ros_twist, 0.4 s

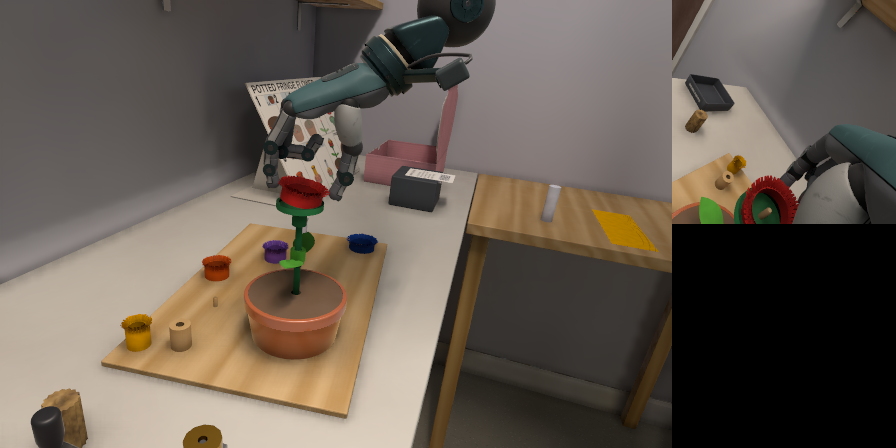R 356 341 988, 10 11 -99, 67 73 15, 36, tips 15 11 125, 15 81 126, 6 44 72. Camera 9 661 1130, 63 -68 -37, -71 -70 7

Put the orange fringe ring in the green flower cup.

twist: {linear: {x: 0.000, y: 0.000, z: 0.000}, angular: {x: 0.00, y: 0.00, z: 0.00}}
gripper: {position: 0.041}
thumb: {thumb_x: 0.001, thumb_y: -0.007, thumb_z: 0.000}
index: {index_x: 0.000, index_y: 0.010, index_z: 0.000}
middle: {middle_x: 0.000, middle_y: 0.000, middle_z: 0.005}
